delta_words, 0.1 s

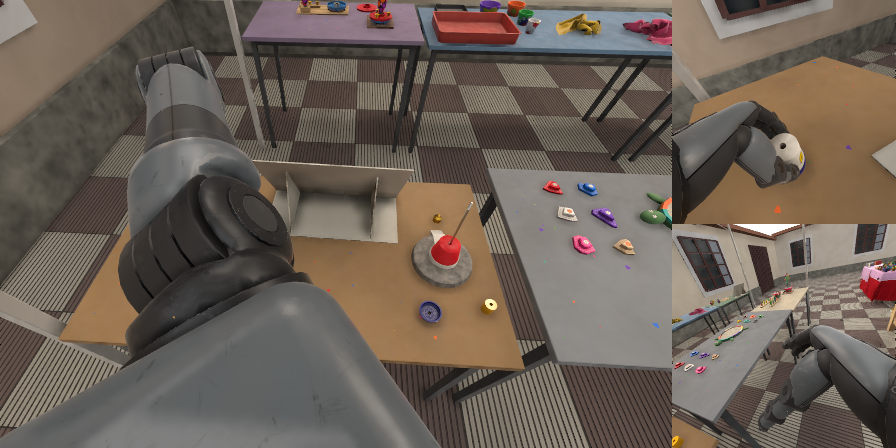R 503 404 -161, 7 67 74, 100 -6 -4, 96, tips 17 -13 122, 29 106 124, 6 107 125, -18 107 121. L -291 721 438, 9 91 41, 98 -1 -19, 41, tips 16 -17 123, 26 -73 124, 6 -76 124, -13 -40 60. Base. Head 56 52. Camera 777, 0 79 61, 100 0 0

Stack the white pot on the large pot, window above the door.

R near 1 L right 18 up 44 near 1 tipaway 0 close 14t504468491i499516496m500517495r500499497 B500500500
